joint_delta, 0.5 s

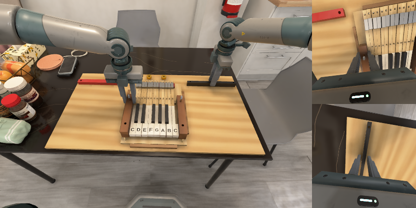R joints 98 34 -115 79 -79 72 -49, 707 -263 44, 0 0 -100, -100 -1 0, 26. L joints 102 32 -110 113 94 -73 79, 545 131 72, 0 0 -100, 0 -100 0, 28. Torso joints 596. Base. Head 2 51. Camera 131 2 565, 62 2 -78, 4 -100 0

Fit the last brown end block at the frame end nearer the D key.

R498498500494502501497500 L487498496493490506499472 B500500500
